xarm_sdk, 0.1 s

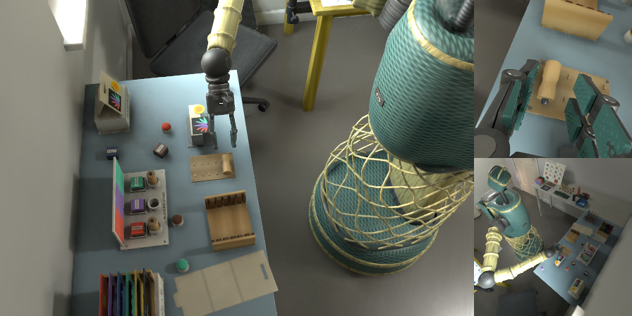R 670 11 82, 4 71 -70, 100 -6 1, 41. Camera 763 769 1240, -9 -51 -85, -98 18 -1
arm.set_servo_cartesian([670.1, 11.2, 82.0, 179.6, -45.3, 87.0])
arm.set_gripper_position(313)

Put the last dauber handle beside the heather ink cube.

arm.set_servo_cartesian([670.2, 16.0, 73.8, 179.6, -45.3, 87.0])
